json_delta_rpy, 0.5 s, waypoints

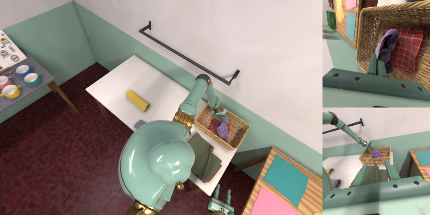R 384 48 344, 0 98 -21, 100 0 1, 48. L 344 589 149, 72 -19 -67, -65 18 -74, 3. Base. Camera 50 -168 1288, -17 49 -86, 91 42 6

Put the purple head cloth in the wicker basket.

{"right": {"position": {"x": -0.1, "y": 0.0, "z": 0.0}}, "left": {"position": {"x": -44.0, "y": 12.1, "z": -32.8}, "rotation": {"roll": 2.1, "pitch": 8.9, "yaw": 0.2}, "grip": 0.01}, "base": {"forward": 0.2, "left": -0.1, "turn_left": 0.0}}
